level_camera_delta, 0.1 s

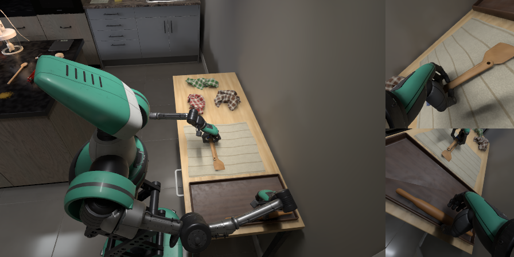R 294 936 454, 1 98 -17, -11 17 98, 52, tips 15 14 124, 21 81 126, 4 80 125, -12 81 122, -28 83 109. L 105 984 881, 0 100 -1, -99 0 -13, 9, tips 17 -29 107, 18 -62 108, 7 -45 63, -10 -43 56, -22 -41 51. Base. Camera 1863, 0 70 71, 100 0 0

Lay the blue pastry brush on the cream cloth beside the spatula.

R500501500t500500500m500500500r500501500l500500500 L500502500500500500491t499496497i501507496m500500500r500500500l501501501 B500500500
